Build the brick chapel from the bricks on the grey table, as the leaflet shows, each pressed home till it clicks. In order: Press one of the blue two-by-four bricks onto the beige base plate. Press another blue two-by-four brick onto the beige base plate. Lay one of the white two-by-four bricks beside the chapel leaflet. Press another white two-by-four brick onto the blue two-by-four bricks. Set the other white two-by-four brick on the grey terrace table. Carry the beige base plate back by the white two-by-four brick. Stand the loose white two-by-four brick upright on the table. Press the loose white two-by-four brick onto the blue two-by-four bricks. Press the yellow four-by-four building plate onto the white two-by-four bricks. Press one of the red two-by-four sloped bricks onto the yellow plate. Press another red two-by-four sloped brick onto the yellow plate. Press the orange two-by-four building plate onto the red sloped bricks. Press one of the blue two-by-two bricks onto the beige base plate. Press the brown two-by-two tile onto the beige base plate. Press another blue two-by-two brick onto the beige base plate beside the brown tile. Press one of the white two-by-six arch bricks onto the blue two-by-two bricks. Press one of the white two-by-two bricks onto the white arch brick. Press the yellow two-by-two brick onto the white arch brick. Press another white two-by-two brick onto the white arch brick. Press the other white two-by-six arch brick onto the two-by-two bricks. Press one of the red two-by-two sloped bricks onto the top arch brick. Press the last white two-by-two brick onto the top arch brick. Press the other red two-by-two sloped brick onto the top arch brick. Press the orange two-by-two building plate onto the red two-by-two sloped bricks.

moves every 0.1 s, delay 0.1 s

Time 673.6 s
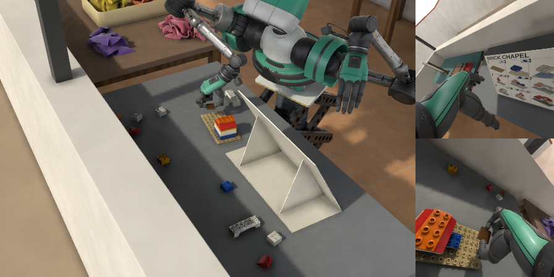C539 R507783643499600501402500481016t517525607i517567608m507545563r490543555l478542550e477700702 L605715561500600501531499595096t515512623i521394624m504394625r487393622l472396602e669728597

R514519495499487500500
R507516499
R502511500500498500500
R501506500
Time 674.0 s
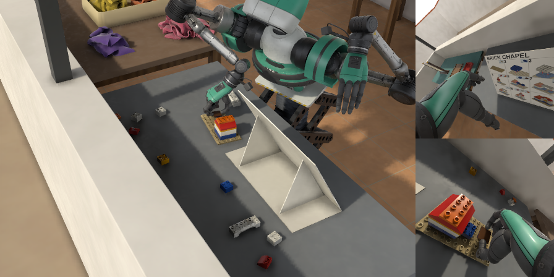C539 R513790641499600500406499465016t517525607i517567608m507545563r490543555l478542550e477703696 L605715561501600501531499595096t515512623i521394624m504394625r487393622l472396602e669728597

hold
hold
hold
R500508499499499499500
R500516497498498499500
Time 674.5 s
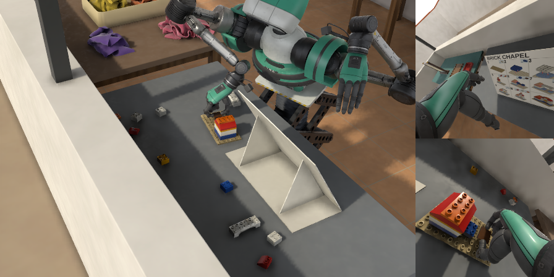C539 R513791641499600500406499465016t517525607i517567608m507545563r490543555l478542550e477703695 L605715561500600501531499595096t515512623i521394624m504394625r487393622l472396602e669728597

R501515496
R501509496
R501504498
R500504499
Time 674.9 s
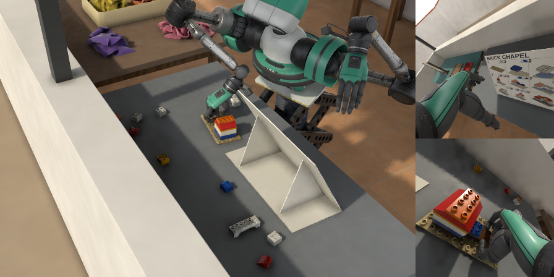C539 R513796639500600499407499463016t517525607i517567608m507545563r490543555l478542550e477706693 L605715561500600501531499595096t515512623i521394624m504394625r487393622l472396602e669728597

R498503499
R497502499
R498502500
R501502501
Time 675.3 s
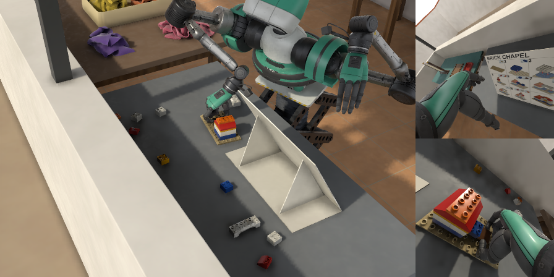C539 R513796639500600498407499463016t517525607i517567608m507545563r490543555l478542550e477706693 L605715561500600501531499595096t515512623i521394624m504394625r487393622l472396602e669728597

R504502502
R505502502
R502502501
R498502500
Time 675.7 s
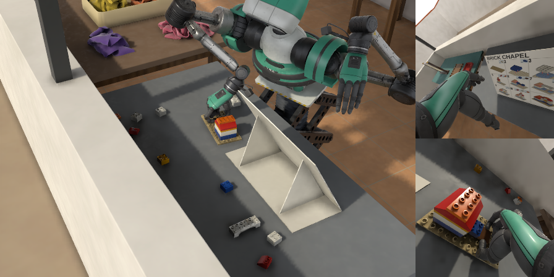C539 R514796639500600498407499464016t517525607i517567608m507545563r490543555l478542550e477706692 L605715561500600501531499595096t515512623i521394624m504394625r487393622l472396602e669728597

hold
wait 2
R499501500t499506498i501494498
Rt500499500i500499500
R499500500i500501500
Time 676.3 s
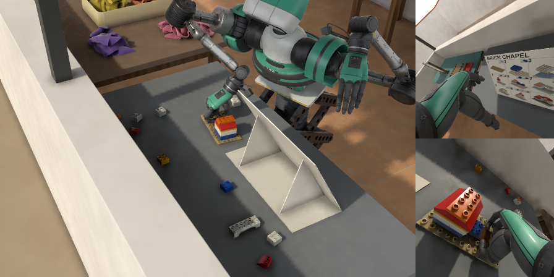C539 R513796639500600498407499463016t517525607i517567608m507545563r490543555l478542550e477706692 L605715561500600501531499595096t515512623i521394624m504394625r487393622l472396602e669728597

Rt500498500i500502500
R500498500t500498500i500503500
R500496500t500503499i501497499m500499512r500497510l501497509
R501494501501500500500t500508497i501492497m500499509r500497509l501497507
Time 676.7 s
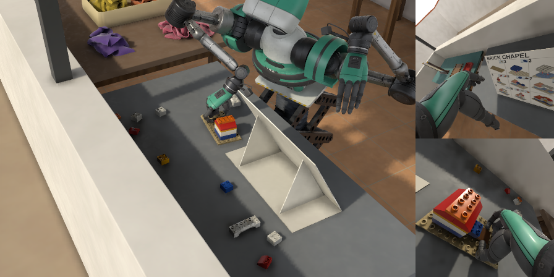C539 R513795639500600499407499464019t517523607i517569608m507545563r490543556l478542551e477706693 L605715561500600501531499595096t515512623i521394624m504394625r487393622l472396602e669728597

R501495502t501513496i502488495m500500505r500499504l501499504
R501497501501499500500t500503500i500497500m500500504r500500504l500500503
Rt500500501
Rt500498502i499503503
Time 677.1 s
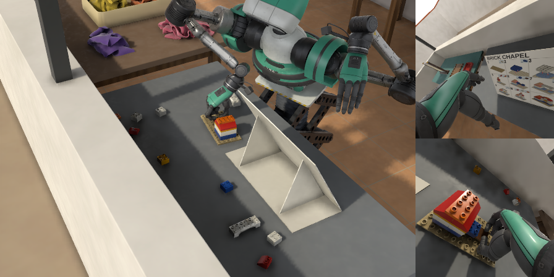C539 R513794640500600500407500463005t518532605i518560606m507543572r490541564l479539558e477705694 L605715561500600501531499595096t515512623i521394624m504394625r487393622l472396602e669728597

Rt500501501i500499501
Rt500501500i500499500
Rt500504498i501495498m500500498r500500498l500500499
Rt500502500i500499500m500501500r499500500l501500500
Rt500501500
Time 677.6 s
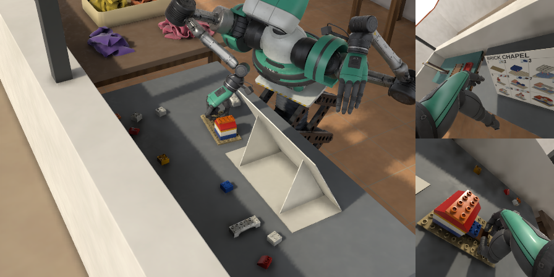C539 R513794640500600500407500463004t518533605i518560607m507543574r490541566l478539559e477705694 L605715561500600501531499595096t515512623i521394624m504394625r487393622l472396602e669728597

R500503500t500499501r500500501e502499498
R500506500t500498500i500502500e502499497
R500509500i500502500
R500510500t500499500
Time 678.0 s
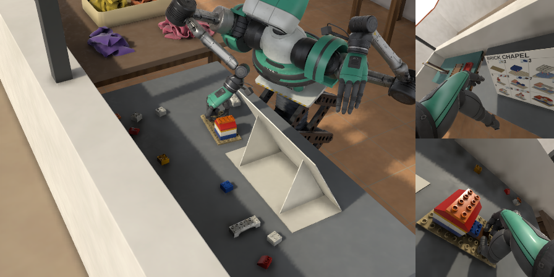C539 R513795640500600500407500463005t518532606i518561607m507544574r490541566l479539559e478705693 L605715561501600501531499595096t515512623i521394624m504394625r487393622l472396602e669728597

R500511501t500499501
R500511501i499502502
R500510501
Rt500498502i499503503
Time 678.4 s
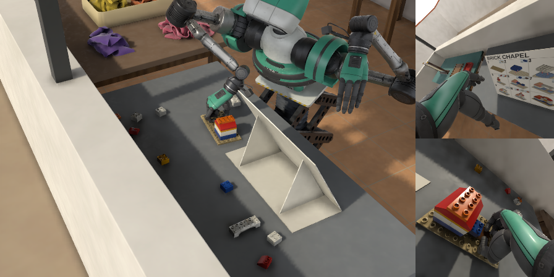C539 R513796639499600499407499463005t517532605i518561606m507544574r490541566l479539559e478706692 L605715561500600501531499595096t515512623i521394624m504394625r487393622l472396602e669728597

Rt500498503
Ri499503504
R500509501
R500507501t500497504i499504505
R499505501500500500500
R499504501
R499503501t500496503i498505504
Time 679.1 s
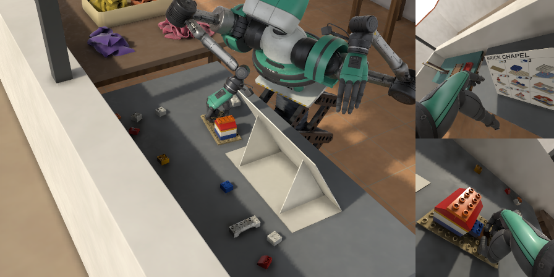C539 R513796639499600498407498463005t517532606i518561607m507544574r490541566l479539559e478705692 L605715561500600501531499595096t515512623i521394624m504394625r487393622l472396602e669728597

R500502501500500499500
R500499501
R500492501i499505503
R500485500t500499500
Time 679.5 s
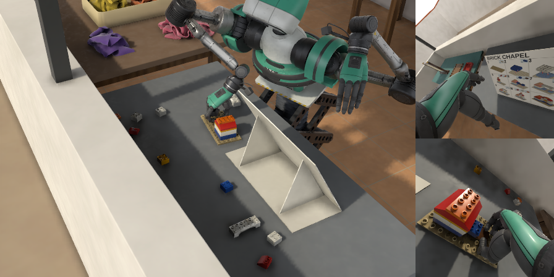C539 R513795640500600498407499463010t517529609i517564610m507544574r490541566l479539559e477705693 L605715561500600501531499595096t515512623i521394624m504394625r487393622l472396602e669728597

R500487500t500502498i500499498
Ri501497497
R500500500i501496497
hold
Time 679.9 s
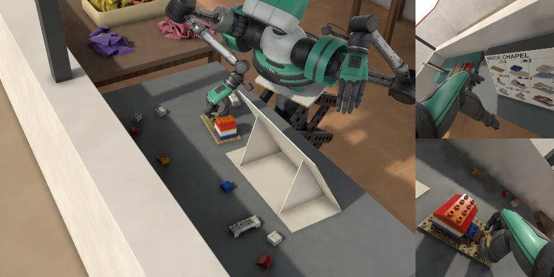C539 R513791640500600498407499463008t517531607i518564609m507544574r490541566l479539559e477703696 L605715561500600501531499595096t515512623i521394624m504394625r487393622l472396602e669727597

R499500500
R496492500500504500500
R491484501500509500500
R484482500500518500500
R478485500501526500500
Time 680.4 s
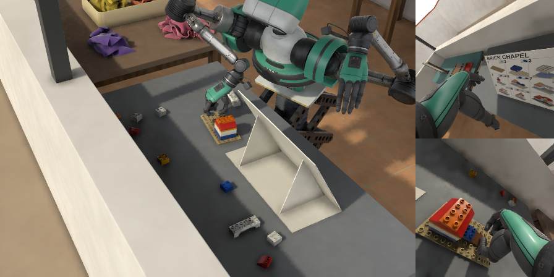C539 R512787640500600498405499468007t517531607i518563608m507544574r490541566l479539559e477702697 L605715561500600501531499595096t515512623i521394624m504394625r487393622l472396602e669727597

R474489499501533501500e503497496
R473493498501536501500e503499493
R474496498500537501500e502503491
R475498498500537500500e501507490
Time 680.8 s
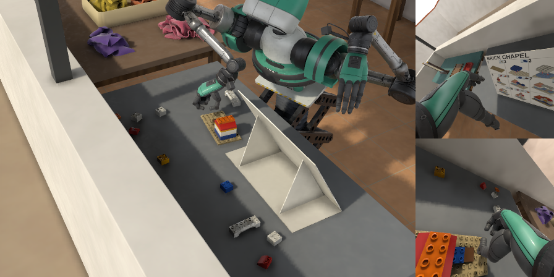C539 R502782639499600499401499511007t517531607i518563608m507544574r490541566l479539559e478701697 L605715561500600501531499595096t515512623i521394624m504394625r487393622l472396602e669727597

R477499497500538501500e501507489
R479500496501538500500e501509488
R482500495501537500500e502509487
R483501495500537500500
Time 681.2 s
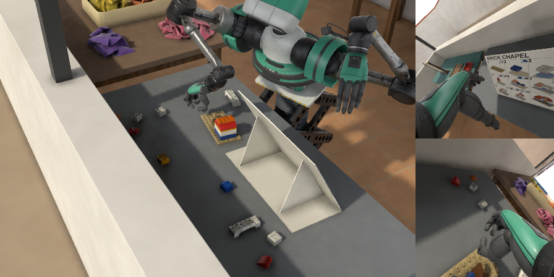C539 R492781638499600500420499560007t517531607i518563608m507544574r490541566l479539559e478704693 L605715561500600501531499595096t515512623i521394624m504394625r487393622l472396602e669728597

R485500495500537501500
R486501494500537501500
R488501493500537501500
R490501492500537500500
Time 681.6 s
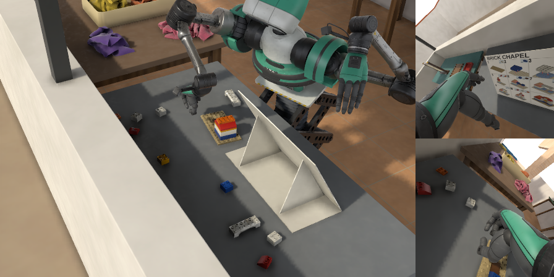C539 R486781636499600501462499592007t517531607i518563608m507544574r490541566l479539559e478708688 L605715561500600501531499595096t515512623i521394624m504394625r487393622l472396602e669727597

R492501491500537500500
R494501490499537500500e501508493
R496501490499538500500
R497499489499538501500
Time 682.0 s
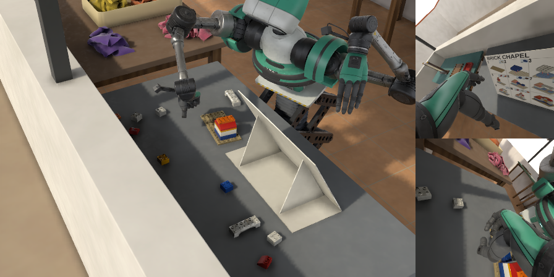C539 R482781632500600501514499599007t517531607i518563608m507544574r490541566l479539559e478713685 L605715561500600501531499595096t515512623i521394624m504394625r487393622l472396602e669728597

R499500488500537500500
R500499486500537500500
R502499485500537500500
R504498484499537501500
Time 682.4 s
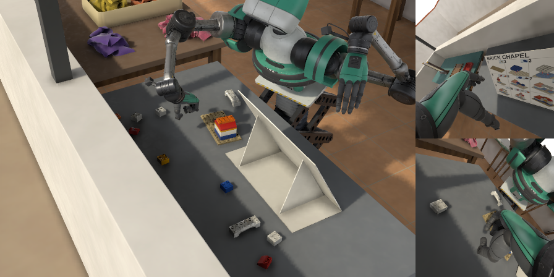C539 R482781627500600501563499578007t517531607i518563608m507544574r490541566l479539559e478717684 L605715561500600501531499595096t515512623i521394624m504394625r487393622l472396602e669728597

R506497482499537501500
R507496480500538500500e496498507
R508496478500538500500e497495507
R509495475500538501500e497494508
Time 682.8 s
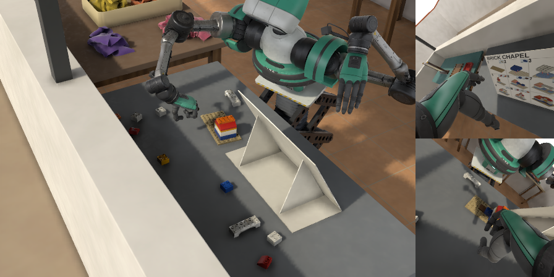C539 R484779620500600501594499535007t517531607i518563608m507544574r490541566l479539559e476718686 L605715561500600501531499595096t515512623i521394624m504394625r487393622l472396602e669728597

R510493472499537501500e498492507
R509493469499537500500e500492505
R506492464499538501500e503489502
R503491459499537501500e507490494
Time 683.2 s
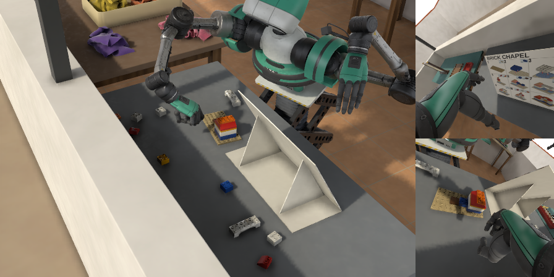C539 R487776608501600502599499483007t517531607i518563608m507544574r490541566l479539559e476715688 L605715561500600501531499595096t515512623i521394624m504394625r487393622l472396602e669728597

R500493458499534501500
R495493458499530501500
R492497465499525501500
R492500472499519501500
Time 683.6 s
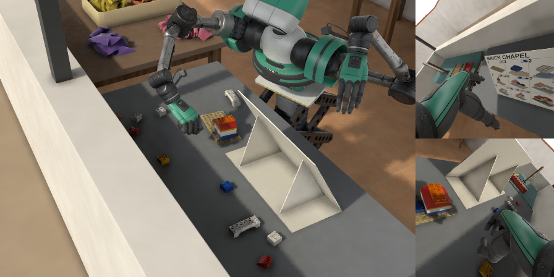C539 R487773592501600501579500439007t517531607i518563608m507544574r490541566l479539559e480712684 L605715561500600501531499595096t515512623i521394624m504394625r487393622l472396602e669727597

R493501481499512502500
R496502489499506502500
R498501495499503501500
hold
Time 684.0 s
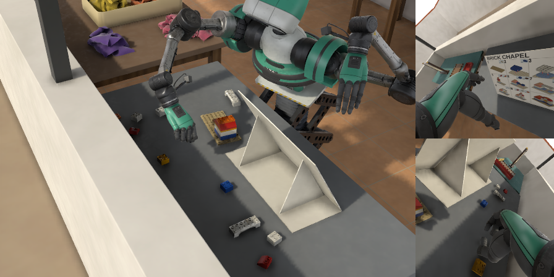C539 R485773583500600501565500424007t517531607i518563608m507544574r490541566l479539559e483713679 L605715560501600501531499595096t515512623i521394624m504394625r487393622l472396602e669728597

hold
hold
Rt500500501i499501502
Rt501493509i498510511
Rt501477517i497526517
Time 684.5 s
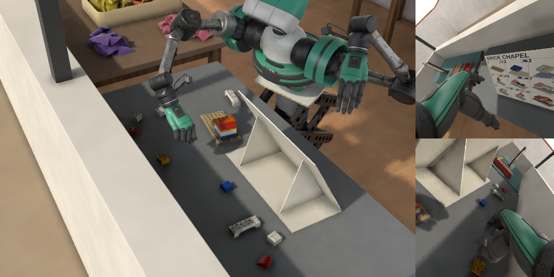C539 R485773582500600500565500424008t517531607i517563609m507544574r490541566l479539559e483713679 L605715561500600501531499595096t515512623i521394624m504394625r487393622l472396602e669728597

Rt500467516i497535513
Rt498466508i500529505
Rt498478500i501517499
Rt498488498i501508499
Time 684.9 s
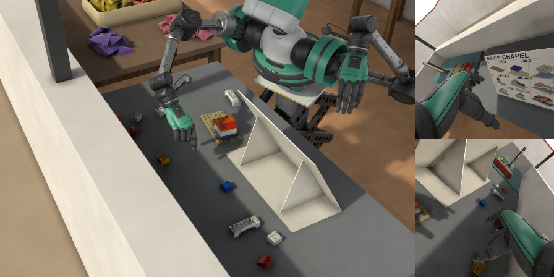C539 R485773582500600500565500424062t517495625i515601625m507544574r490541566l479539559e483713679 L605715561500600501531499595096t515512623i521394624m504394625r487393622l472396602e669728597

hold
hold
hold
B500503499
B500512494
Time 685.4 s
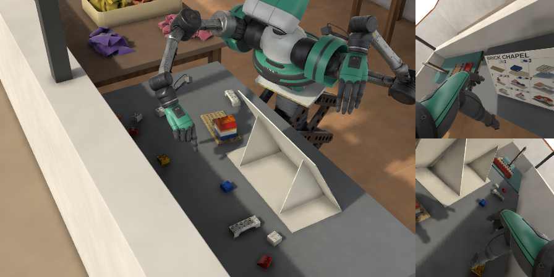C539 R485773582500600500565500424071t515488623i515605624m507544574r490541566l479539559e483713679 L605715561500600501531499595096t515512623i521394624m504394625r487393622l472396602e669728597

B501525488
B502539483
B503549479
B503556475
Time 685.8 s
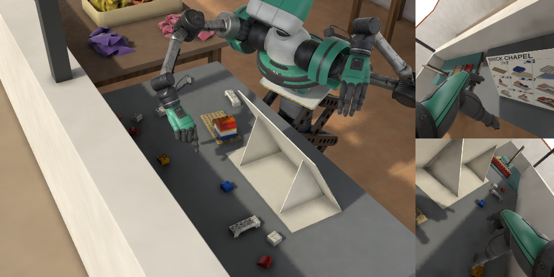C539 R487773580500600500562500422071t515488623i515604624m507544574r490541566l479539559e488713676 L606714555501600501533499594096t515512623i521394624m504394625r487393622l472396602e673727589

B504558474
B504557474
B503552476
B502544480
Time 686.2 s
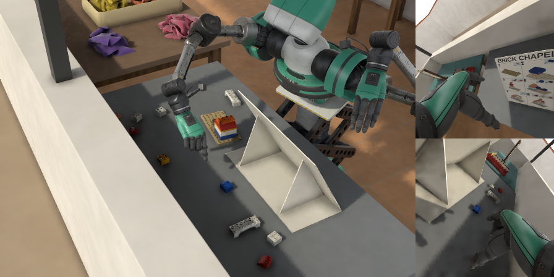C539 R495773570500600500557500418071t515488623i515604624m507544574r490541566l479539559e502713667 L612715536500600501540499592096t515512623i521394624m504394625r487393622l472396602e680728566

B502533485
B501519491
hold
hold
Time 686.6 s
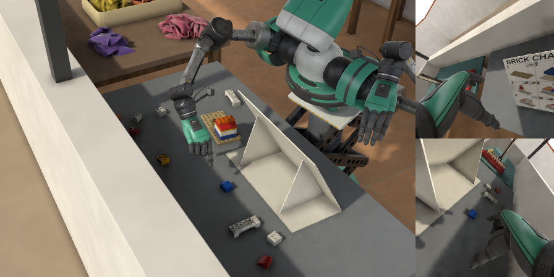C539 R499773564500600501553501415071t515488623i515604624m507544574r490541566l479539559e511713661 L615715524500600501544499590096t515512623i521394624m504394625r487393622l472396602e683728552

hold
hold
hold
hold
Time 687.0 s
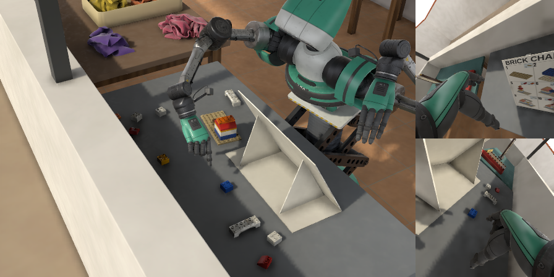C539 R498773565500600500553500415071t515488623i515604624m507544574r490541566l479539559e511713661 L614715526501600501544499590096t515512623i521394624m504394625r487393622l472396602e683728552

hold
hold
R502503498500501500500t500504501i500496501
R504507494500502500500t500510501i500490501
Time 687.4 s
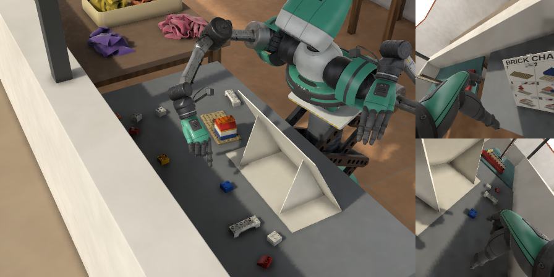C539 R498773565500600500553500415071t515488623i515604624m507544574r490541566l479539559e511713661 L614715525501600501544499590096t515512623i521394624m504394625r487393622l472396602e684728552

R508511491500504500500t500512501i500488501e498509496
R510512488500506500500t500513500i500491499e499509497
R515512487500507500500t500512500i500491499e501505497
R519510485499507500500t500513500i500489500e502503495
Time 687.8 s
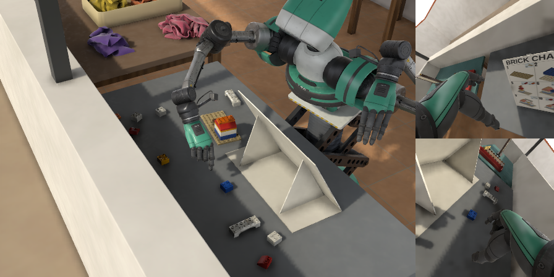C539 R501776561500600500548500412052t516500624i515591626m507544574r490541566l479539559e511715659 L614715525501600501544499590096t515512623i521394624m504394625r487393622l472396602e683728552

R521509483499503500500t500514500i500487500e503508491
R520508482500497500500t500504500i500496500e506514485
R520507483500493500500t500509499i501491499m500499498r500500498l500500498e509513482
R521507485500491500500t500501500i500497500m500499500r500499500l499500500
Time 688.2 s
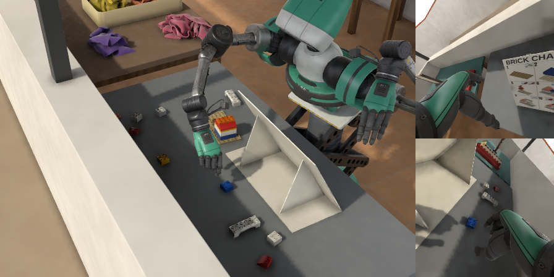C539 R509780554500600500545500410032t516515624i515579625m507544574r490541566l479539559e512719655 L614715525501600501544499590096t515512623i521394624m504394625r487393622l472396602e684728552

R521505488499492500500t499502500l500500501
R519506491500494500500t500502500i500497500r500500501l500500501
R515506493500496500500t501512498i501488498m500500498r500501498l501500498
R511506495500497500500t500502500i500498500m500501500r500501500l501500500
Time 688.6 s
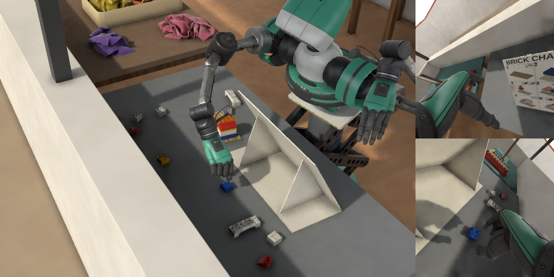C539 R517782549501600500554500416027t515517624i515575625m507543574r490540566l479539560e516722649 L614715525501600501544499590096t515512623i521394624m504394625r487393622l472396602e683727552

R506505498t499498501i499504501
R502504499r500500501l500500501
hold
R500501500
